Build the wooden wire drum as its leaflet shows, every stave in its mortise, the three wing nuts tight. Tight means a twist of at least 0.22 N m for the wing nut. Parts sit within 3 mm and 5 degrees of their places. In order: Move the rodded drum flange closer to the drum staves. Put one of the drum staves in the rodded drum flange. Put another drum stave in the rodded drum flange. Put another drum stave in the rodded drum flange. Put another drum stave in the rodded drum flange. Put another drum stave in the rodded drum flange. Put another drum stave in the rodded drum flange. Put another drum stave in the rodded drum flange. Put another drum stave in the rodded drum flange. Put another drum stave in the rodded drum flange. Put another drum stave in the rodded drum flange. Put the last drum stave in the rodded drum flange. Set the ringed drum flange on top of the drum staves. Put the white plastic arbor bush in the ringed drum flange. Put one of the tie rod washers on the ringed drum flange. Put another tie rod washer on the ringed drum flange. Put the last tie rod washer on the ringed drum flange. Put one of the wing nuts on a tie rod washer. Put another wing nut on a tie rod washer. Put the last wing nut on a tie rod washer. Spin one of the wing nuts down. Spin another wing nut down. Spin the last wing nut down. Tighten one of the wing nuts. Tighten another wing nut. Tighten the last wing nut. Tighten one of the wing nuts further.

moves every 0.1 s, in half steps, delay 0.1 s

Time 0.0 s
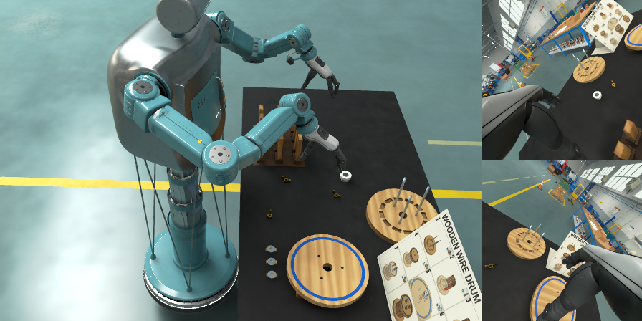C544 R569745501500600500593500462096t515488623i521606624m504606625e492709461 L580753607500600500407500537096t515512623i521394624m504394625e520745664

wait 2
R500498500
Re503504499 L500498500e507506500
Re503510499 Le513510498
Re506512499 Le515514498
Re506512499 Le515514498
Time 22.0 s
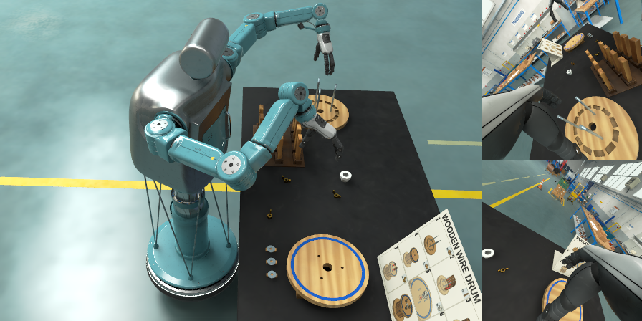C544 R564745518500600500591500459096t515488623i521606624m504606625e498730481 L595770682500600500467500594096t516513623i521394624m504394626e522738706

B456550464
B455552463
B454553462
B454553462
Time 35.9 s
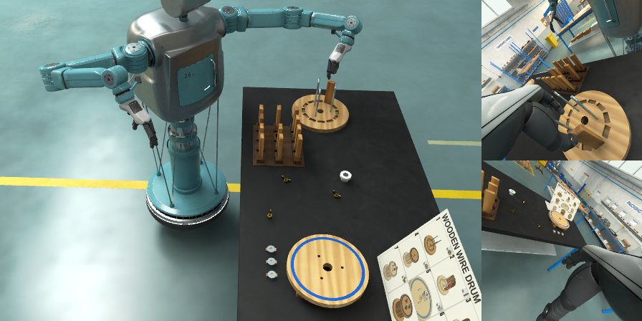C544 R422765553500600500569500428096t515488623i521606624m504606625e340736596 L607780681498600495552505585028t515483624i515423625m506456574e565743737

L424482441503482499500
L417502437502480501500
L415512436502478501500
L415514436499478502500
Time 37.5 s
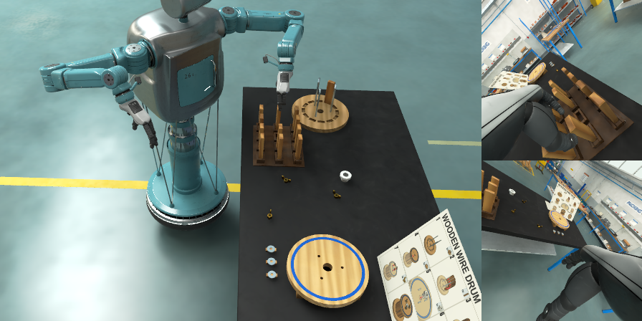C544 R422765553500600500569500428096t515488623i521606624m504606625e340736596 L548793635500600500502500600028t515483624i515423625m506456574e566748730

L500526500
hold
hold
hold
Lt500495500i500505500
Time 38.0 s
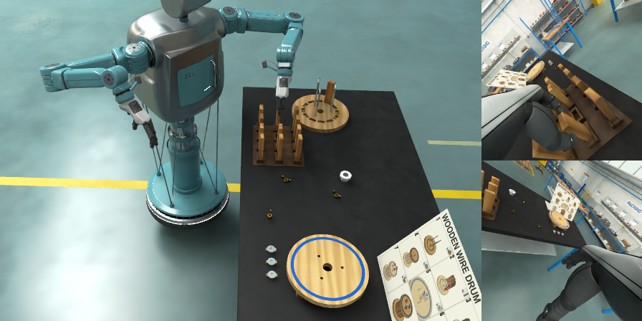C544 R422765553500600500569500428096t515488623i521606624m504606625e340736596 L548796635500600500502500600028t515483624i515423625m506456574e566749730

hold
Lt500495500i500505500
Lt500496500i500505500
Lt500496500i500505500
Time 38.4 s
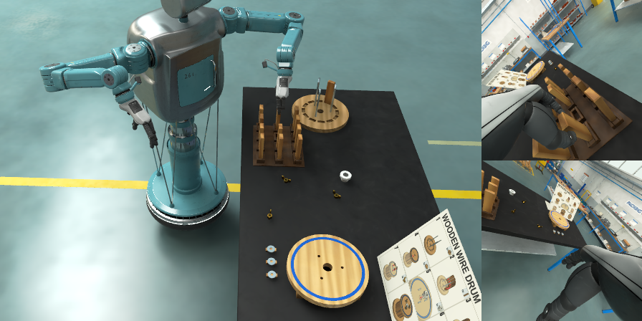C544 R422765553500600500569500428096t515488623i521606624m504606625e340736596 L548796635500600500502500600020t515478624i516429625m506456574e566749730

Lt500496500i500505500
Lt500496500i500505500
Lt500497499i500504499
Lt501492498i501509497m500500497
Lt501486497i502514496
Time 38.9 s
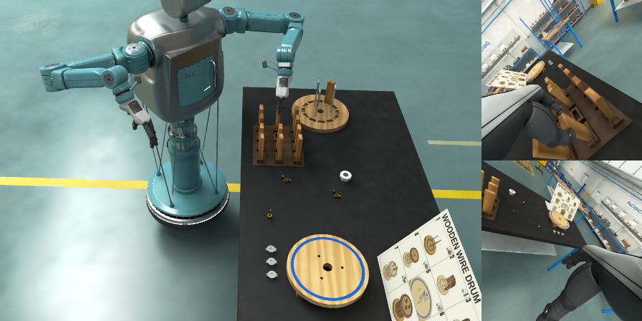C544 R422765553500600500569500428096t515488623i521606624m504606625e340736596 L548796635500600500502500600016t515476624i515433626m506456574e566749730

L500488500t501486497m500500497e501486498
L500466500t501485497m500500497
L505452508500492500500m500500497
L514458523500478500500i501514496m500500497
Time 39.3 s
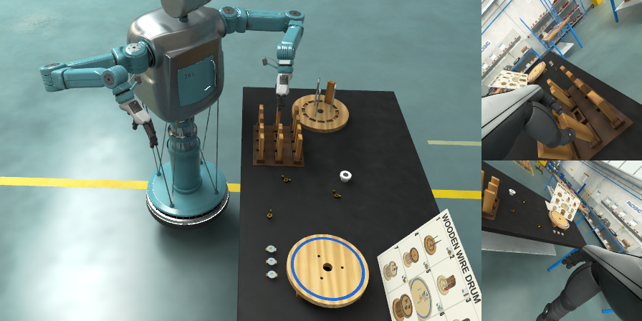C544 R422765553500600500569500428096t515488623i521606624m504606625e340736596 L549790636500600500500500600015t515475624i516433625m507456569e566746730

L522470533500466500500m500500497
L526482537500460500500
L525490539500460500500m500500497
L525494539500460500500
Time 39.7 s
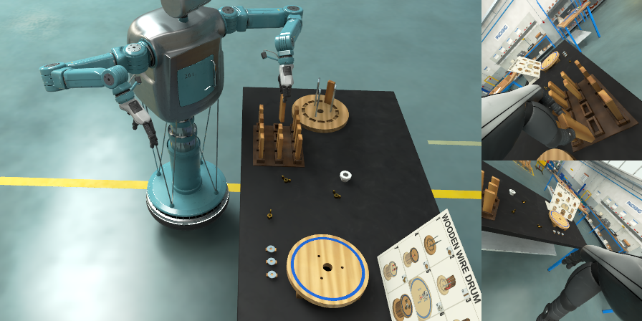C544 R422765553500600500569500428096t515488623i521606624m504606625e340736596 L553786643500600500474500596015t515475624i515433625m507456566e565744738

L525496539501460498500m500500497
L526496537501460498500
L526498537500460500500
L525500539500460500500
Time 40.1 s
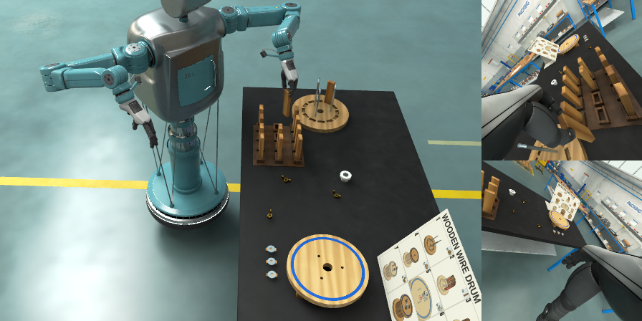C544 R422765553500600500569500428096t515488623i521606624m504606625e340736596 L559785651500600500447500585015t515475624i515433625m507456563e563743744

L524500538500462500500
L525500539502460501500
L525500539502460501500
L525500539501460498500
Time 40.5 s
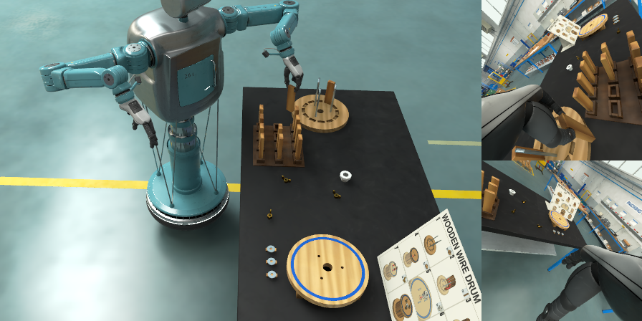C544 R422765553500600500569500428096t515488623i521606624m504606625e340736596 L564785660499600500425500566015t515475624i515433625m507456563e561743748

L525500536501462498500
L525500536500462500500
L526500537500460500500
L526500537502460501500t500486496m500499500
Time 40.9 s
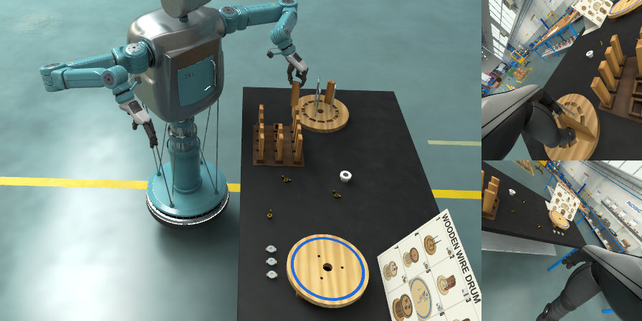C544 R422765553500600500569500428096t515488623i521606624m504606625e340736596 L569785667500600499409500542015t515475624i515433625m507456563e560743751

L527500536503460499500
L528500534501460498500
L529500532500460500500e500492504
L529500532500460500500
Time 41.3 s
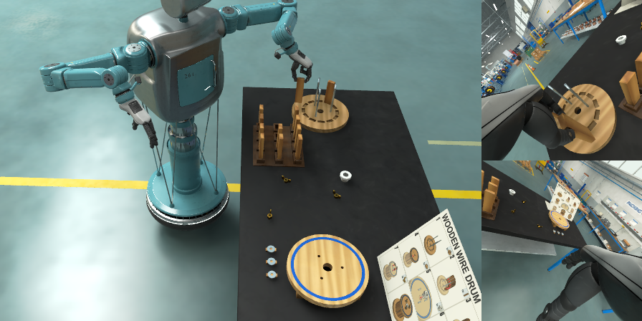C544 R422765553500600500569500428096t515488623i521606624m504606625e340736596 L574785674500600500402500518015t515475624i515433625m507455563e560743751

L530500531500460500500
L533500527503462499500
L535500524503462499500
L536500518500462500500
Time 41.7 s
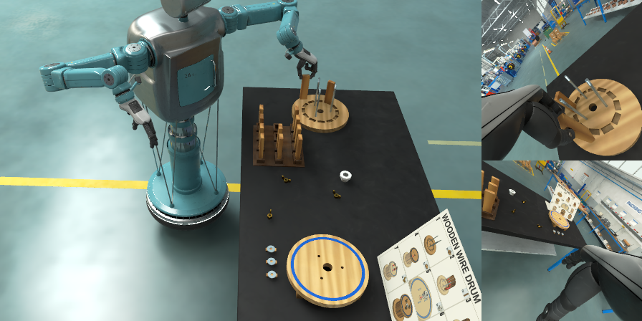C544 R422765553500600500569500428096t515488623i521606624m504606625e340736596 L581785680500600500401500490015t515475624i515433625m507455563e560742751

L538504514500462500500
L541508514500462500500
L538516511501468498500
L525526506501478498500
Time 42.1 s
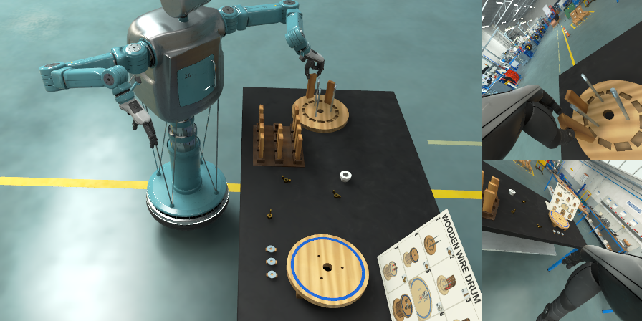C544 R422765553500600500569500428096t515488623i521606624m504606625e340736596 L589786683499600500407499463015t515475624i515433625m507455563e561743747

L511526505
L503514502500496500500
hold
hold
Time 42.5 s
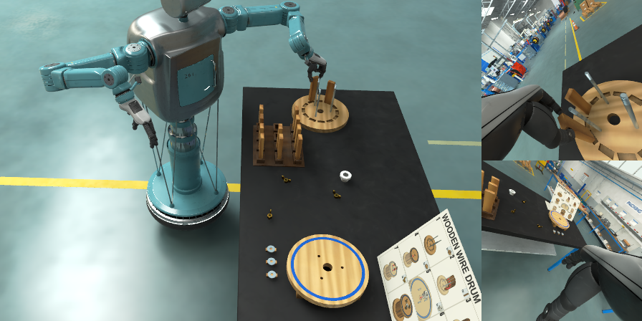C544 R422765553500600500569500428096t515488623i521606624m504606625e340736596 L592790684500600500410500456015t515475624i515433625m507455563e562744746

L500502500497500501500
L499506502496498502500
L499508502
L500508500
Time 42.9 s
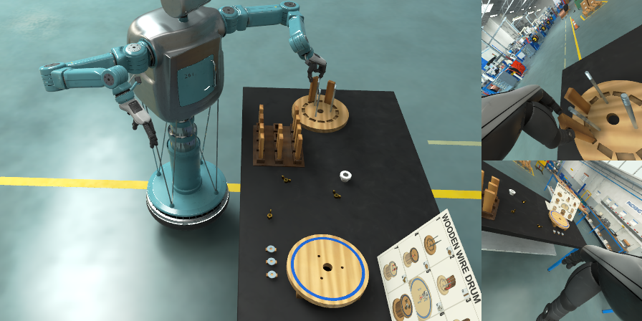C544 R422765553500600500569500428096t515488623i521606624m504606625e340736596 L592791684499600498411498455015t515475624i515433625m507455563e562744746

L500508500
L498506499
L500506500
L500508500
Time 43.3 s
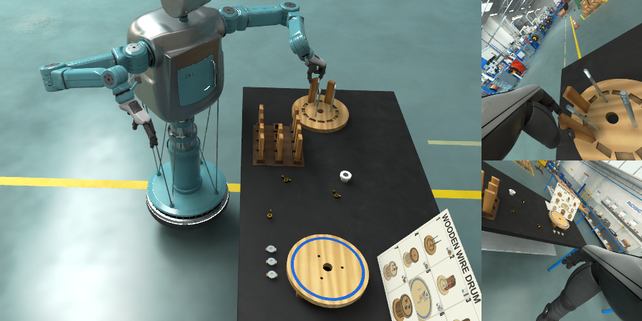C544 R422765553500600500569500428096t515488623i521606624m504606625e340736596 L591793684499600498411498455015t515475624i515433625m507455563e562745746

L500512500
L500516500
hold
L500504500
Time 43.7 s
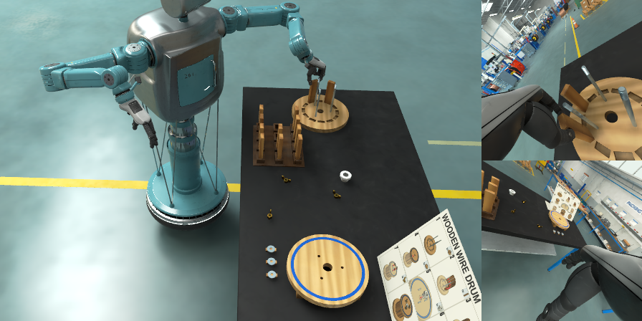C544 R422765553500600500569500428096t515488623i521606624m504606625e340736596 L592795684499600498411498455015t515475624i515433625m507455563e562746746

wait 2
Lt500493499i501507499
Lt500501500i500501500
Li500499500
Lt500501500i500499500
Lt500502500i500498500
Lt500503500i500497500
Lt500508500i500492500m500501504
Lt501506500m500502507
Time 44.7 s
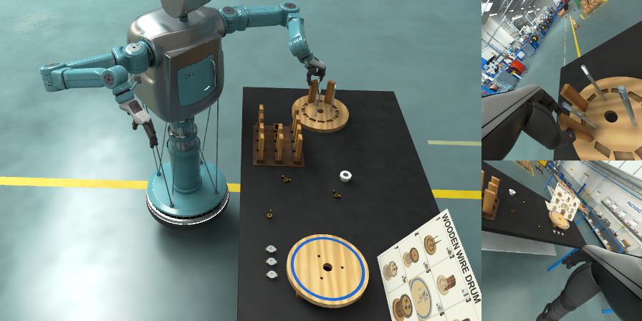C544 R422765553500600500569500428096t515488623i521606624m504606625e340736596 L592795684499600498411498455021t514479624i515429626m507455563e562746746

Lm500502507
Lm500500506
Lm500499504
Li501500500
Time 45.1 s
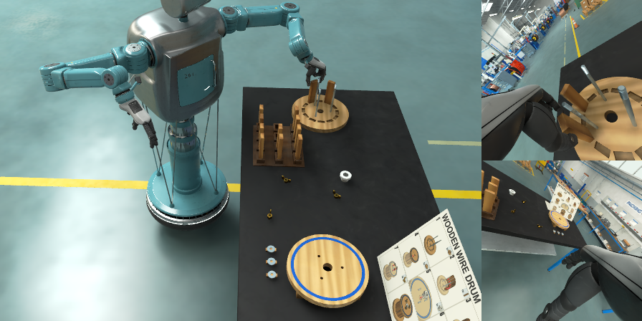C544 R422765553500600500569500428096t515488623i521606624m504606625e340736596 L592795684499600498411498455029t515484624i514423626m507457572e562746746

L500488500m500500502
L500466500
L498444496
L496426491500502500500
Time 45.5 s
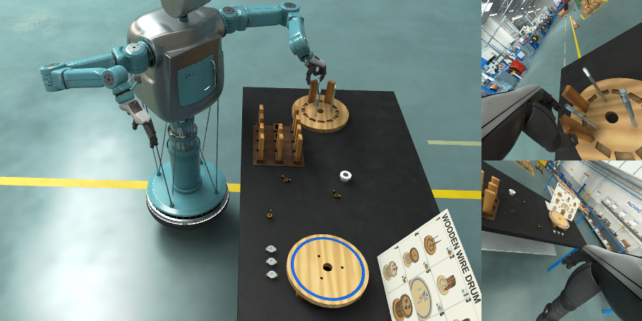C544 R422765553500600500569500428096t515488623i521606624m504606625e340736596 L592791684499600498411498455029t515484624i515423626m507457574e562744746

L488426469500506500500e511476471
L477444439500512500500e518480445
L468472415503518499500e520480425
L463498404503522499500e517476419
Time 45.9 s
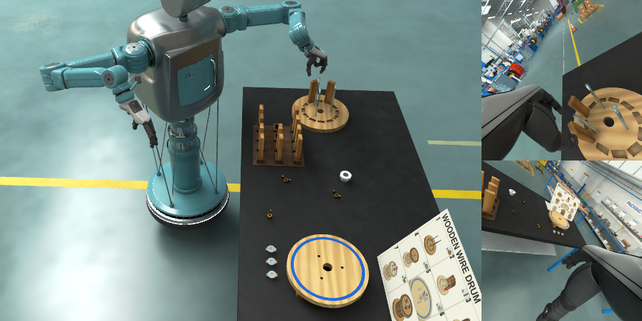C544 R422765553500600500569500428096t515488623i521606624m504606625e340736596 L589778678499600498409498459029t515484624i515423626m507457574e564741740

L462510401500522500500e511466417
L462514401498522499500e506462419
L462514401498522499500e501468418
L462516401500522500500e497484414
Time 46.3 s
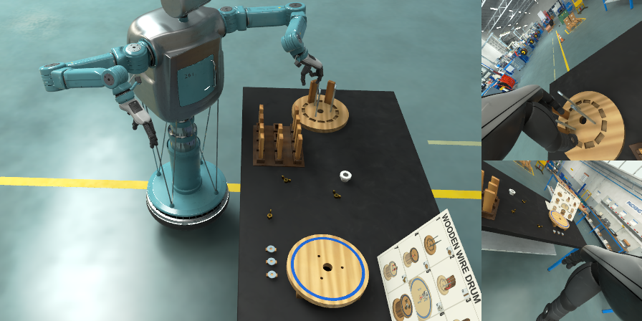C544 R422765553500600500569500428096t515488623i521606624m504606625e340736596 L580780655500600499403499476029t515484624i515423626m507457574e567733719

L462516401500522500500e493496413
L461516400500522500500e487498414
L461518403498520499500
L463522404498520499500
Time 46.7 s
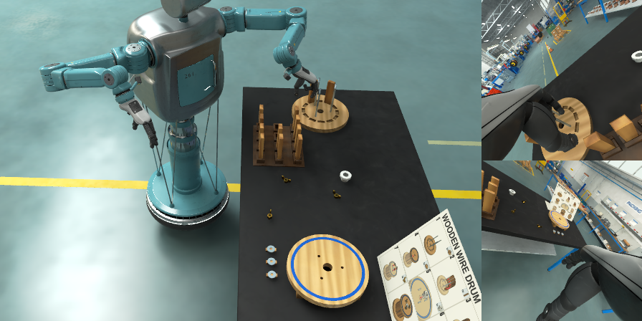C544 R422765553500600500569500428096t515488623i521606624m504606625e340735596 L572783634499600500400499491029t515484624i515423626m507457574e564732700

L470532423500518500500
L481544451500512500500
L491550476498506499500
L498546492
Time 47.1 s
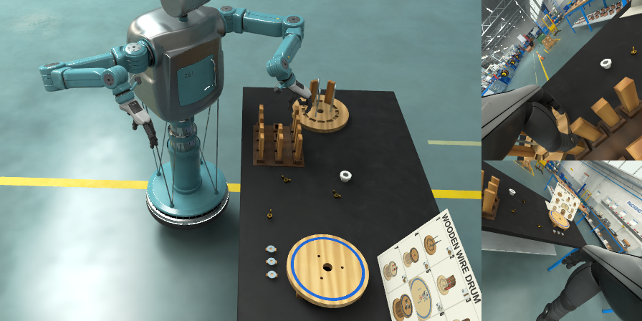C544 R422765552500600500569500428096t515488623i521606624m504606625e340735596 L567789620500600501400500501029t515484624i515423626m507457574e561736691

L498534499
hold
hold
hold
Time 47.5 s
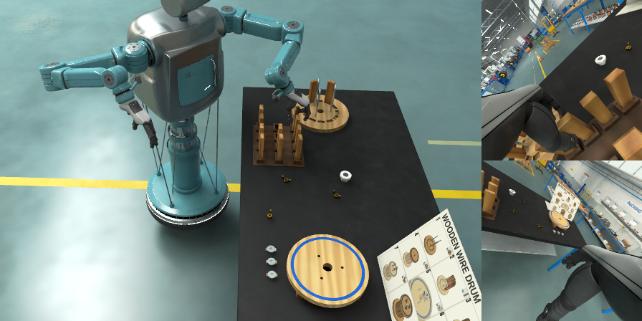C544 R422765553500600500569500428096t515488623i521606624m504606625e340735596 L567796619500600500400500502029t515484624i515423626m507457574e561739690

Lt500495500i500505500
hold
Lt500495500i500505500
Lt500496500i500505500
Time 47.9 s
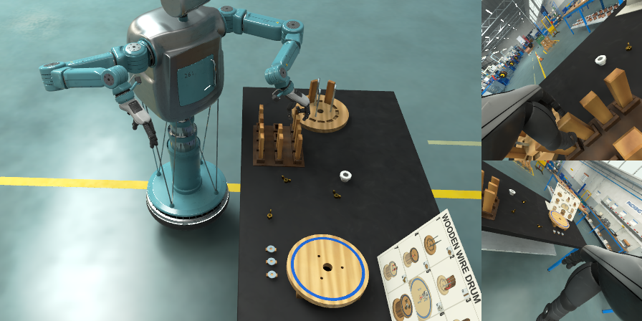C544 R422765553500600500569500428096t515488623i521606624m504606625e340735596 L567796619500600500400500502023t515480624i515427626m507457574e561739690

Lt500496500i500505500
Lt500496500i500506500
Lt500496500i500506500
Lt500496500i500506500
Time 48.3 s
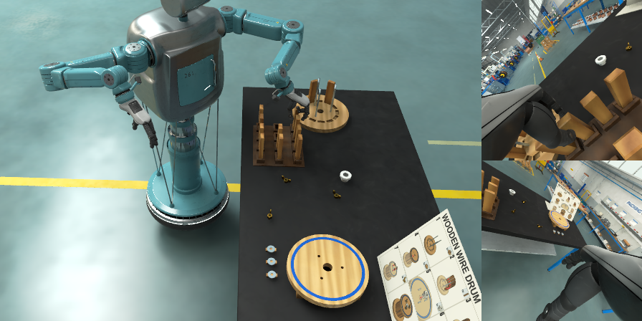C544 R422765553500600500569500428096t515488623i521606624m504606625e340735596 L567796620500600500400500502014t516475624i516435626m507457574e561739690

Lt500496500i500506500
Lt499496500i500506500
Lt499496500i500506500
Lt500496500i501506500
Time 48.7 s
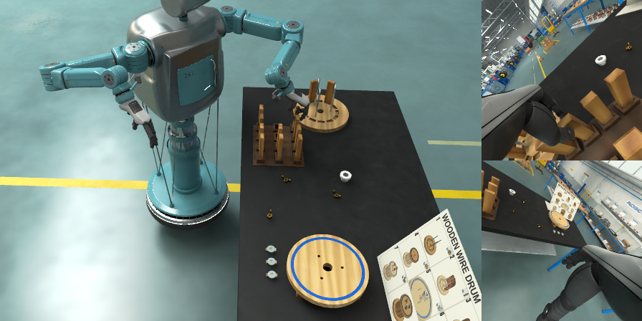C544 R422765553500600500569500428096t515488623i521606624m504606625e340735596 L567796620500600500400500502007t515471624i516441626m507457574e561739690

Lt500498500i501505500
Lt501495499i501506498m500500499
Lt501489497i502511495m500500497
Lt501484495i502514494
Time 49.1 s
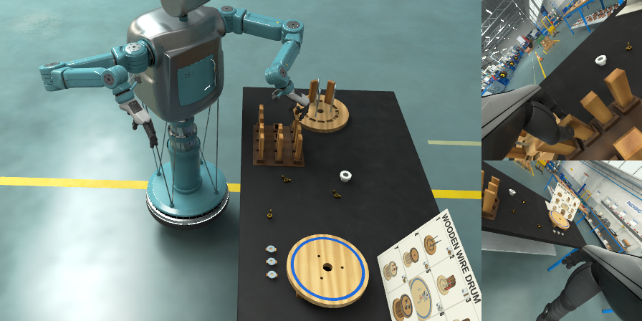C544 R422765553500600500569500428096t515488623i521606624m504606625e340735596 L567796620500600500400500502004t515470625i516444626m507457574e561739690

L500488500m500500497
L500464500i503515494m500500497
L501436498m500500497e501464503
L501412498m500500497e497450501
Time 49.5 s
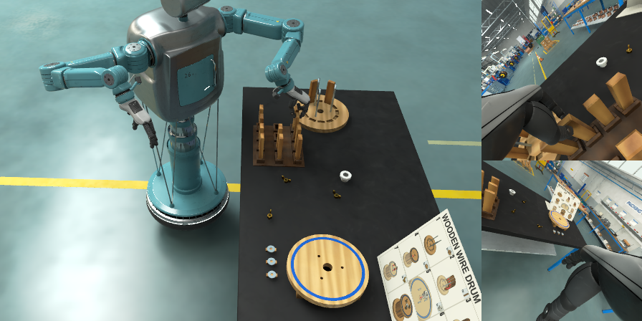C544 R422765553500600500569500428096t515488623i521606624m504606625e340735596 L567791619500600500400500502003t515469624i517444626m507457570e561738691

L500396500e494444501
L499388502t502485495m500500497e492442502
L503392514502504501500e494432517
L509400534500514500500t503486496m500500497e500436542
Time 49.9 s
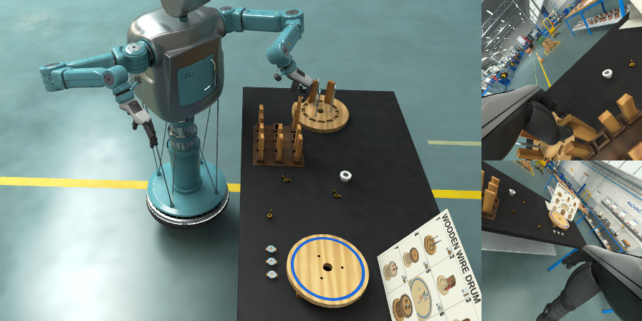C544 R422765553500600500569500428096t515488623i521606624m504606625e340736596 L567767620500600500400500503003t514468624i518444626m507456566e560723692

L516424562500524500500e514460579
L519458587500532500500e523488611
L523482599500538500500t503485496m500499499
L524498602502540501500
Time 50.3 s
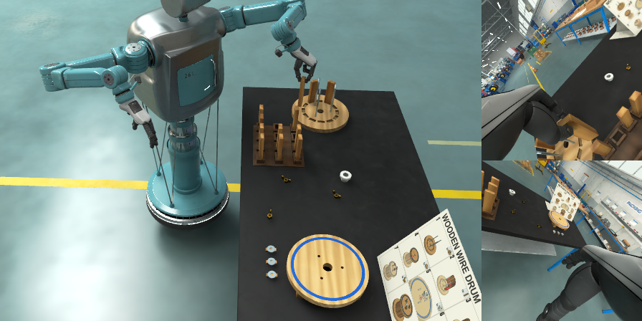C544 R422765553500600500569500428096t515488623i521606624m504606625e340736596 L571756636500600499403501525003t515469624i518444626m507456564e564719713

L524500602502540501500
L522500601502538501500
L524500602500538500500
L524500602500540500500
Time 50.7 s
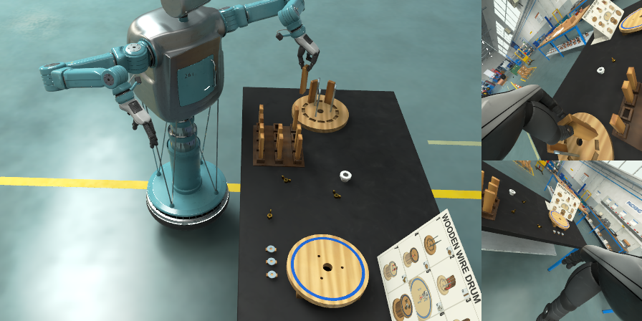C544 R422765553500600500569500428096t515488623i521606624m504606625e340736596 L575756658500600500414501551003t515469624i518444626m507455563e562727741

L524500602502540501500
L524500602502540501500
L524500602502540501500
L525502600500538500500
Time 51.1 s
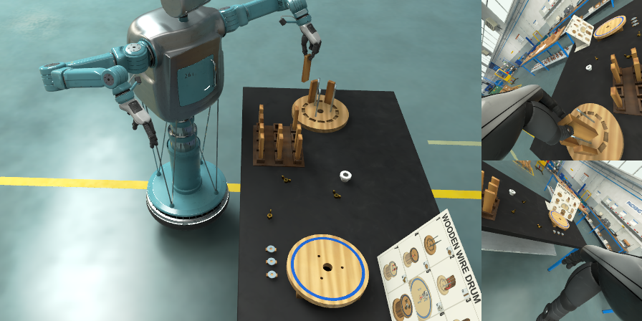C544 R422765553500600500569500428096t515488623i521606624m504606625e340736596 L580756676500600500430500571003t515469624i518444626m507455563e555733759

L526508591500538500500t504485495m500499499
L530520577502540501500
L536536555502540501500
L543556534500540500500
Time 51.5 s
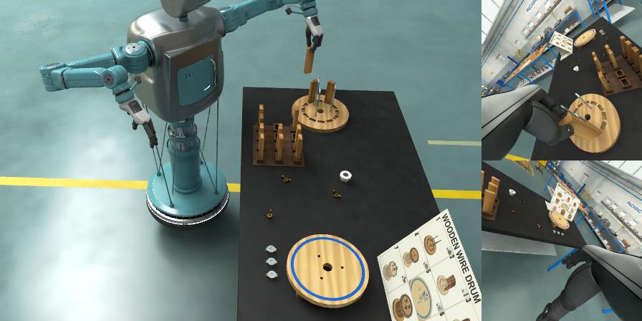C544 R422765553500600500569500428096t515488623i521606624m504606625e340736596 L587760695500600500455500589004t516469624i518444626m507455562e544740774

L547570515501540498500
L551582501501540498500
L551584489501540498500
L548580483501538498500
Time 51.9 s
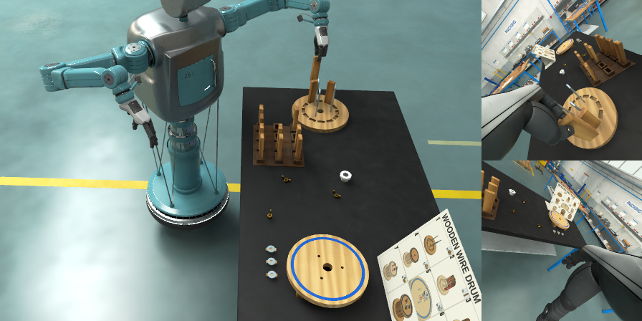C544 R422765553500600500569500428096t515488623i521606624m504606625e340736596 L597776696500600500483500598004t517469624i518444626m507454562e547740771

L535562470501536498500
L518540455500532500500
L506528457500522500500
L501532472501512498500
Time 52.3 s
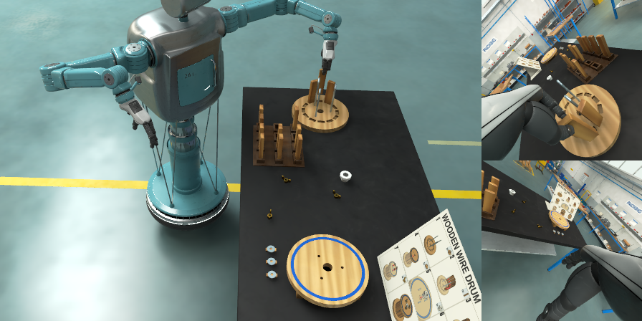C544 R422765553500600500569500428096t515488623i521606624m504606625e340736596 L602786689499600500503500600004t517469624i518444626m507454562e553739763

L499528490
L499514497
hold
hold
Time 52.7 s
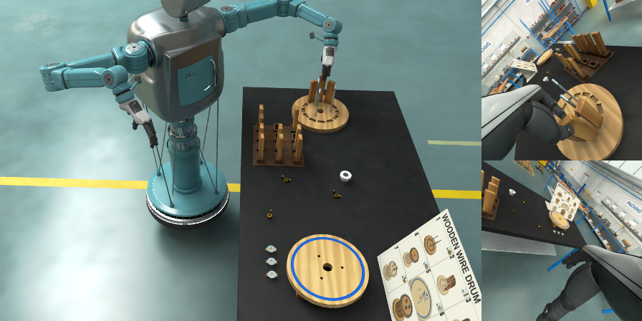C544 R422765553500600500569500428096t515488623i521606624m504606625e340736596 L602790687500600500507499600004t517469624i518444626m507454562e555740760

hold
L500502493497496498500
L501504487493494496500
L502508489
L500508496498498499500
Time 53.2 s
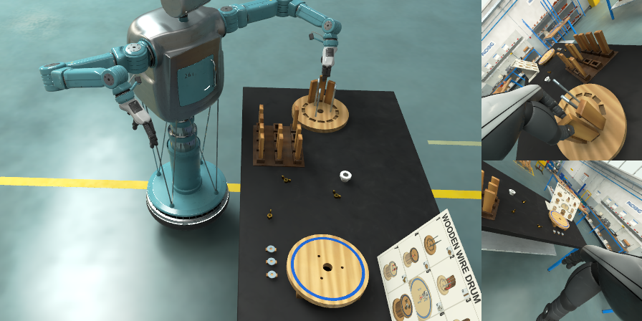C544 R422765553500600500569500428096t515488623i521606624m504606625e340736596 L602791686502600498504502600004t517469624i518444626m507454562e555740760

L500508500
L500508500
L500508500
L500508500
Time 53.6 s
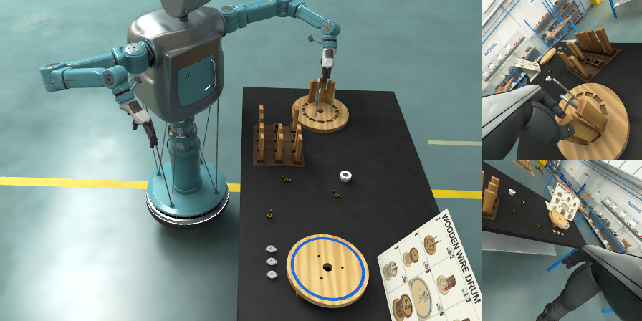C544 R422765553500600500569500428096t515488623i521606624m504606625e340736596 L602792685502600498503502600004t517469624i518444626m507454562e555740760

L500512500
L499518502
L499518502
Li501514495
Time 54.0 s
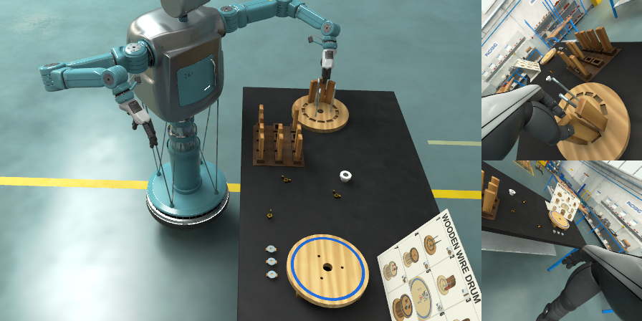C544 R422765553500600500569500428096t515488623i521606624m504606625e340736596 L602794685502600497503503600004t517469624i518445625m507454562e555740760

hold
hold
hold
L500494500
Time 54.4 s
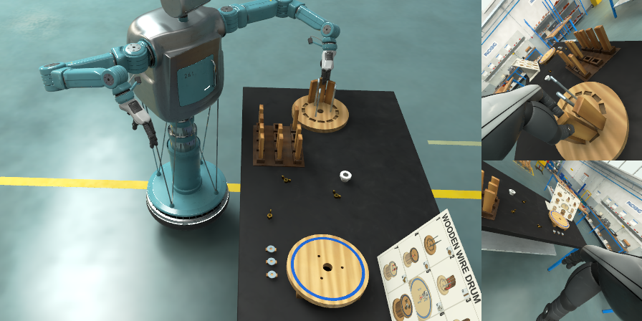C544 R422765553500600500569500428096t515488623i521606624m504606625e340736596 L602795685502600497503503600002t518468624i516446625m507455562e555740760

L500484500
L500484500
Lt500486496
hold
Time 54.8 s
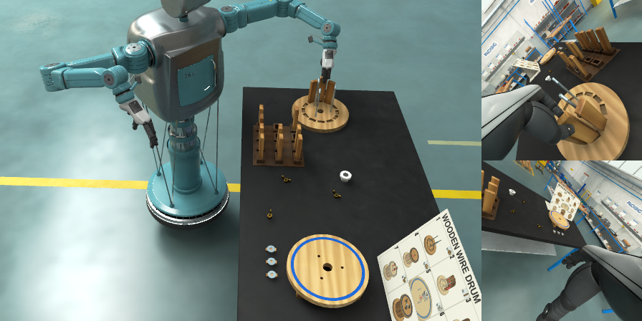C544 R422765553500600500569500428096t515488623i521606624m504606625e340736596 L602793685502600498503502600003t518468624i516444626m507455562e555740760

hold
L502500501498504499500
L502502501497510501500
L500502500497514501500t499485495
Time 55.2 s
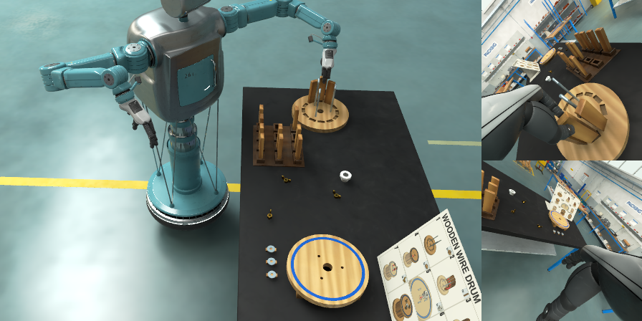C544 R422765553500600500569500428096t515488623i521606624m504606625e340736596 L602793685502600497505503600004t518468624i516444626m507455562e555740760

L499502502497514501500
L499502502498512499500
L501502503500510500500
L500504500
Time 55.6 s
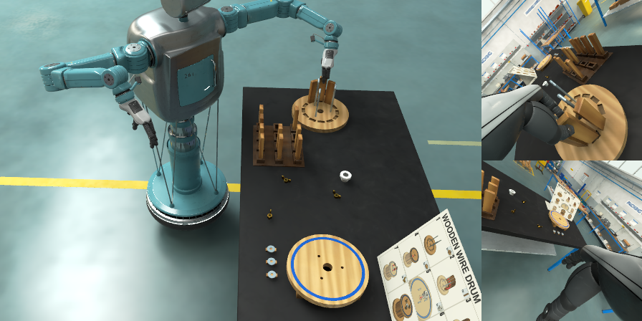C544 R422765553500600500569500428096t515488623i521606624m504606625e340736596 L602793685502600495514505599004t517468624i516444626m507455562e556740759

L500506500
L500508500
L500508500
L500508500t499486496i503515494
